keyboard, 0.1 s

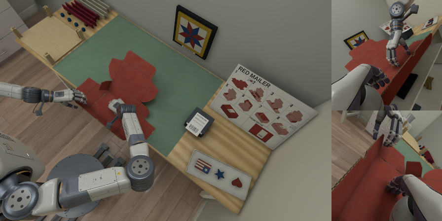R -220 1021 412, 2 100 5, -73 -2 68, 81, tips 12 -4 124, 21 92 125, 4 91 125, -12 95 122, -27 94 107. L -425 990 444, 43 90 -1, -87 41 -27, 48, tips 14 -16 125, 21 -79 126, 4 -79 125, -12 -80 122, -27 -82 110. Base. Camera 1837, 5 92 39, 100 -5 0

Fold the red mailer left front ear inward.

R> x3
